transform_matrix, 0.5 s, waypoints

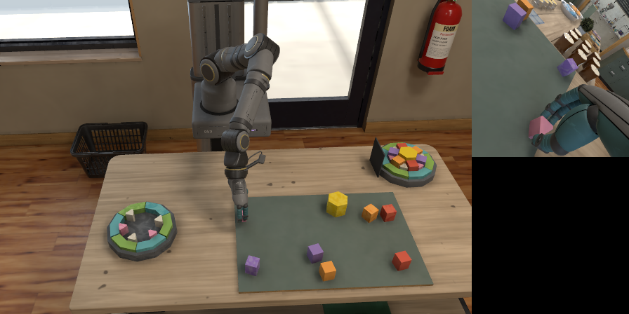R 589 60 39, -9 0 -100, 100 1 -9, 21, tips 13 22 105, 20 56 106, 5 56 106. Base. Camera 1418 24 974, -75 2 -66, 4 100 -1
matrix: -0.008 0.996 -0.085 0.589 1.000 0.008 -0.003 0.060 -0.002 -0.085 -0.996 0.039; gripper: 0.021; thumb: 0.013 0.022 0.105; index: 0.020 0.056 0.106; middle: 0.005 0.056 0.106
base: 0.000 0.000 0.000

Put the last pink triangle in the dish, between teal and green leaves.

gripper: 0.003; thumb: 0.013 0.036 0.101; index: 0.019 0.048 0.104; middle: 0.005 0.050 0.103
